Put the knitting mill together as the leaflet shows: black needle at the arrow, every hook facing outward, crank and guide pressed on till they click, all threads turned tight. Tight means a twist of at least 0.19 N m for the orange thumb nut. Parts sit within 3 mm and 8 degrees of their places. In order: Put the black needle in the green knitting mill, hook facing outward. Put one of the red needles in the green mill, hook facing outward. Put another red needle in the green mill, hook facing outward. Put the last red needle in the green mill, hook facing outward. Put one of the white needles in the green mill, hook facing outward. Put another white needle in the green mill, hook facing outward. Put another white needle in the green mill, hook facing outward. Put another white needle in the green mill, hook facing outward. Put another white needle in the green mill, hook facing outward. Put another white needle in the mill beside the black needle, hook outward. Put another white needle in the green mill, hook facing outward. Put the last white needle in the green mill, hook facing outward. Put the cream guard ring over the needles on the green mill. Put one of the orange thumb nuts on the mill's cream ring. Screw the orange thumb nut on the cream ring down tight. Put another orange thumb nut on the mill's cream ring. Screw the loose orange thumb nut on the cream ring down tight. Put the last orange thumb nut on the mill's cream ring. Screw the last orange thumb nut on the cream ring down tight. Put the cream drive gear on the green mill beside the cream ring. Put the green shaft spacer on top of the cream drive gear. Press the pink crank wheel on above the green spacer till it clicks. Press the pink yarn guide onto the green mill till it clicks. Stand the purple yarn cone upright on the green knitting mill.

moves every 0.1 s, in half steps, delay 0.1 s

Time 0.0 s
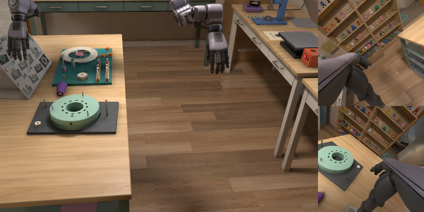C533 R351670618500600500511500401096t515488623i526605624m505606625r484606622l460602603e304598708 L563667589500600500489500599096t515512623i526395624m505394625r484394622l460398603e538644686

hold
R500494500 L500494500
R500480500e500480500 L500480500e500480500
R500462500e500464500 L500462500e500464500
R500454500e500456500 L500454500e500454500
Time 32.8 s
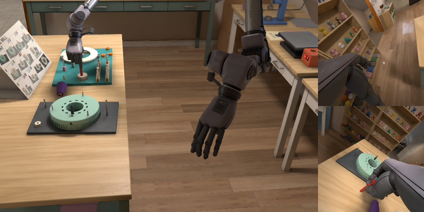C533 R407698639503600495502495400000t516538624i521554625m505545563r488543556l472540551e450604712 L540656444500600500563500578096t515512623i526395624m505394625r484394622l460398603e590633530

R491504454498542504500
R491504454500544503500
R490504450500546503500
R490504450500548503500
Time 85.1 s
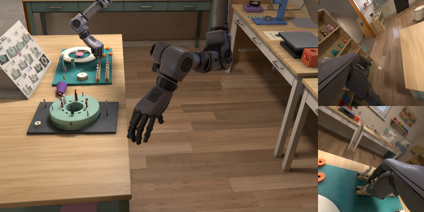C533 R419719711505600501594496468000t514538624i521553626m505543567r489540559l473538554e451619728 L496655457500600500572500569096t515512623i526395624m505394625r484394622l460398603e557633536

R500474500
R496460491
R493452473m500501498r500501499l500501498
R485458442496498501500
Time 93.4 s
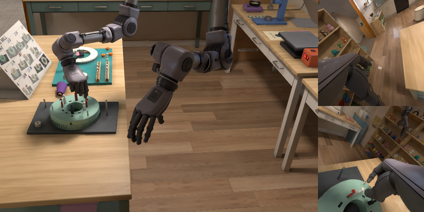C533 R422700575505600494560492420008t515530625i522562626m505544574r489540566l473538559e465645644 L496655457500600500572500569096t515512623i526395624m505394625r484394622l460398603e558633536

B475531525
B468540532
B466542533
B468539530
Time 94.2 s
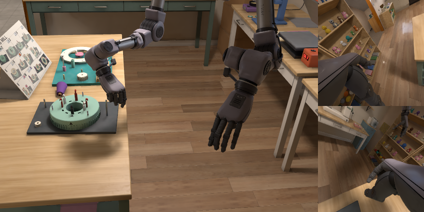C533 R464701559506600495570492429008t515530625i522562626m505544574r489540566l473538559e496645632 L553655451500600500562500578096t515512623i526395624m505394625r484394622l460398603e603633538

hold
hold
hold
hold
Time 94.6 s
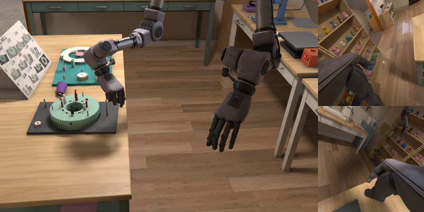C533 R462700559506600495570492429008t515530625i522562626m505544574r489540566l473538559e496645633 L552656451500600500562500578096t515512623i526395624m505394625r484394622l460398603e602633538

R490502530500522500500
R479502563500544500500
R470506594502562499500
R464504603502574499500
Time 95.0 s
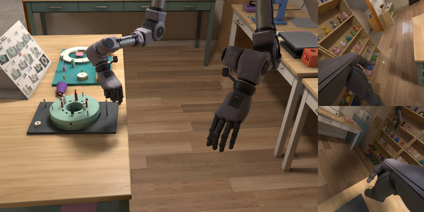C533 R459701567505600494554492416008t515530625i522562626m505544574r489540566l473538559e498648641 L552656452500600500562500578096t515512623i526395624m505394625r484394622l460398603e602633538

R462504607500580500500
R462504607500580500500
R464504603500580500500
R466504599501580502500
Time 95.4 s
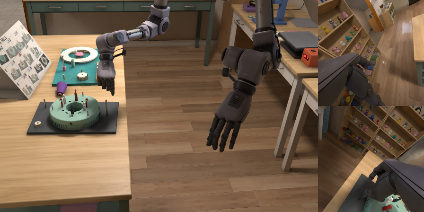C533 R452701589502600493501493400008t515530625i522562626m505544574r489540566l473538559e504651669 L552656452500600500562500578096t515512623i526395624m505394625r484394622l460398603e602633538

R469504593501578502500
R469504590501574502500
R466504589501566502500
R467504594500560500500
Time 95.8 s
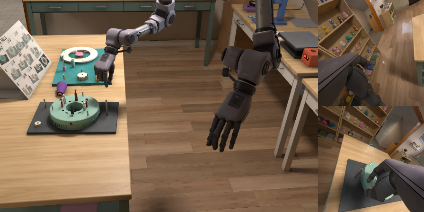C533 R445702608498600494449494414008t515530625i522562626m505544574r489540566l473538559e513647688 L552655451500600500562500578096t515512623i526395624m505394625r484394622l460398603e602633538

R467504594500556500500
R467504594501554502500
R468504591501554502500
R468504588501556502500
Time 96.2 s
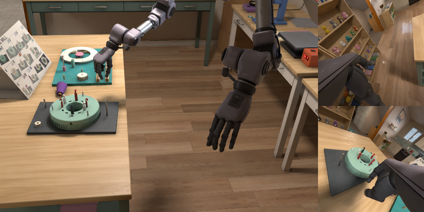C533 R438703627497600494420494441008t515530625i522562626m505544574r489540566l473538559e513641702 L552656451500600500562500578096t515512623i526395624m505394625r484394622l460398603e602633538

R468506588502560499500
R466506592502564499500
R463504599503570500500
R463504604503574500500
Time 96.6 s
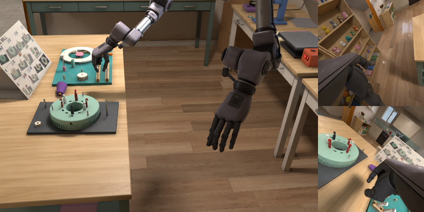C533 R431704646496600496402495480008t515530625i522562626m505544574r489540566l473538559e510635711 L552656451500600500562500578096t515512623i526395624m505394625r484394622l460398603e602633538

R463506602503574500500
R466506589501564502500
R478514561501542502500
R488522531503522500500
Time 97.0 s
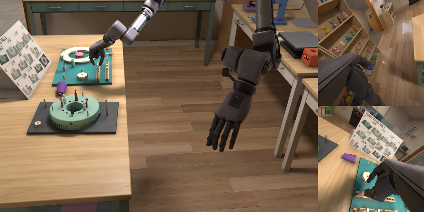C533 R424705665495600498404495527008t515530625i522562626m505544574r489540566l473538559e503630717 L552655451500600500562500578096t515512623i526395624m505394625r484394622l460398603e602633538

R495518511
hold
hold
hold
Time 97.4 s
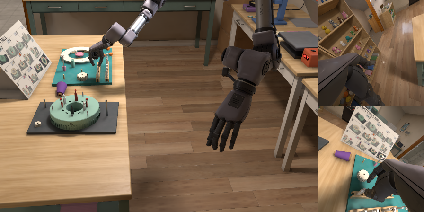C533 R423707668495600500406495532008t515530625i522562626m505544574r489540566l473538559e503631716 L552656452500600500562500578096t515512623i526395624m505394625r484394622l460398603e602633538

hold
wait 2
R500516500
R500534500
R502544499
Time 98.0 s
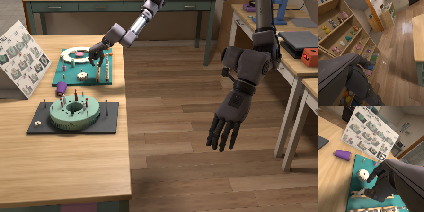C533 R423710668495600500406495532008t515530625i522562626m505544574r489540566l473538559e503632715 L552656452500600500562500578096t515512623i526395624m505394625r484394622l460398603e602633538

R502542499
R500536500
R500526500
R500514500
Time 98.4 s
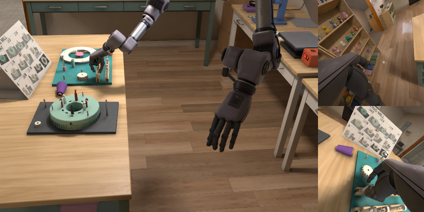C533 R424718668495600500406495532008t515530625i522562626m505544574r489540566l473538559e505636709 L552655451500600500562500578096t515512623i526395624m505394625r484394622l460398603e602633538

hold
hold
Rt501503500i500497500
Rt500506500i499494500
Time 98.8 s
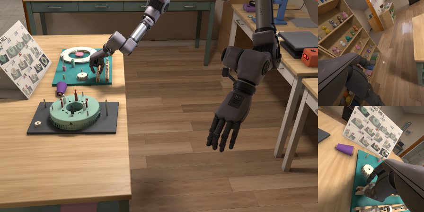C533 R424719668495600500406495532007t515531625i522562626m505544574r489540566l473538559e506637708 L552656451500600500562500578096t515512623i526395624m505394625r484394622l460398603e602633538

Rt500506500i499494500
Rt500506500i499493500
Rt500506499i499493499
Rt500506499
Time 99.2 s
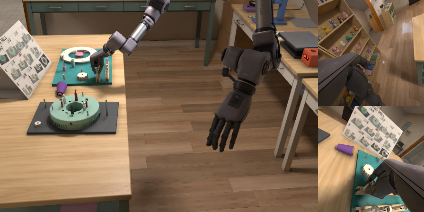C533 R424719668495600500406495532000t515537625i521555627m505544574r489540566l473538559e506637708 L552656451500600500562500578096t515512623i526395624m505394625r484394622l460398603e602633538

Ri500494498
Rt501509497i499490496m500500498r500500498l500500499
Rt502513495i499486494m500500497r500500497l500500497
Rm500500497
